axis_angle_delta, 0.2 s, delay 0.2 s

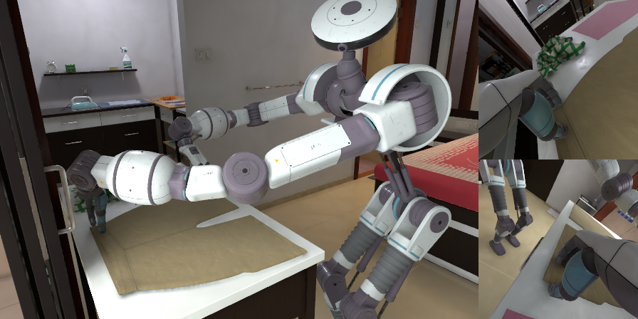R 586 -332 881, -1 1 -100, -32 95 1, 50, tips 21 23 153, 29 93 154, 5 93 154. L 952 -95 882, 0 0 -100, -32 95 1, 50, tips 21 -23 153, 30 -93 155, 6 -93 155. Base. Camera 734 967 1394, -23 -93 -30, -97 25 -3

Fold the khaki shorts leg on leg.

right position: 0.0 0.2 -0.4; rotation: -0.57 0.77 -0.28 0.2; gripper: 1.2; thumb: 0.2 2.9 -0.6; index: 0.0 -1.8 -0.4; middle: 0.1 -1.0 -0.2
left position: 0.0 0.3 -0.4; rotation: -1.00 -0.06 -0.01 0.3; gripper: 4.3; thumb: 0.1 -0.7 -0.1; index: 0.0 0.6 -0.1; middle: 0.0 0.3 -0.1
base: 0.0 0.0 0.0
